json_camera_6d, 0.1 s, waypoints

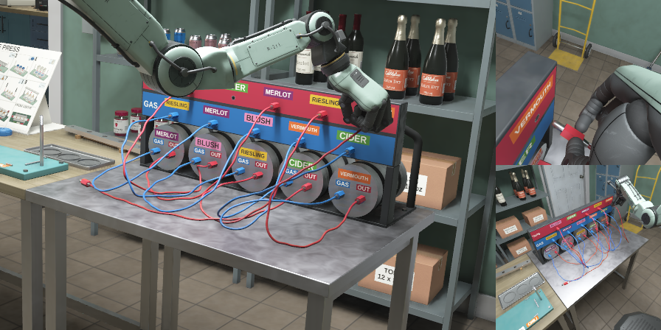R 264 -78 1625, 4 79 61, 83 31 -45, 2, tips 24 39 130, 25 68 131, 8 54 75, -13 52 67. Base. Camera 558, 7 -96 -25
{"arm": {"position": [0.264, -0.078, 1.625], "rotation": [0.549, -0.530, 0.646, 0.835, 0.312, -0.453], "gripper": 0.002, "thumb": [0.024, 0.039, 0.130], "index": [0.025, 0.068, 0.131], "middle": [0.008, 0.054, 0.075], "ring": [-0.013, 0.052, 0.067]}, "base": [0.000, 0.000, 0.000]}

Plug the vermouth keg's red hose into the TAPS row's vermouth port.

{"arm": {"position": [0.262, -0.078, 1.625], "rotation": [0.551, -0.526, 0.648, 0.834, 0.317, -0.451], "gripper": 0.000, "thumb": [0.025, 0.047, 0.126], "index": [0.026, 0.060, 0.127], "middle": [0.008, 0.054, 0.075], "ring": [-0.013, 0.051, 0.069]}, "base": [-0.001, 0.000, 0.000]}
